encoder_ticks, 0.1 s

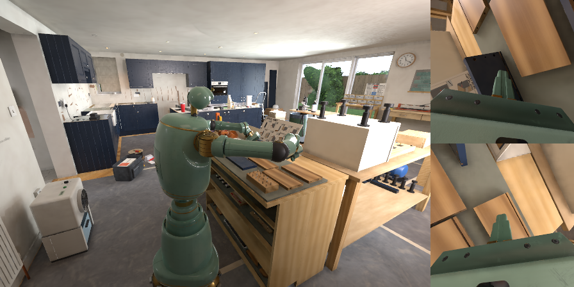R joints 101 46 -96 83 100 -54 -25, 682 -231 951, 53 32 -78, 84 -29 46, 0. L joints 89 28 -81 95 76 -68 -48, 628 30 953, 54 -40 -74, -47 59 -66, 0. Torso joints 265. Base. Camera -234 -993 1431, 40 86 -32, 90 -43 -1
3195,2571,956,2989,3188,1437,1762,0,3058,2368,1129,3126,2913,1276,1503,0,265,0,0,2048

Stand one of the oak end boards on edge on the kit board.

3175,2595,969,2977,3209,1445,1703,0,3054,2332,1096,3104,2890,1314,1265,0,265,0,0,2048
